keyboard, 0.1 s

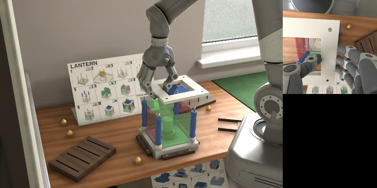R 56 547 1152, -3 100 -1, -93 -3 -37, 33, tips 0 -32 175, 30 24 178, 0 24 178, -30 24 178. Base. Camera 793, 0 44 90, 100 1 0

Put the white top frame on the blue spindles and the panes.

> a7 f8 s3 x15
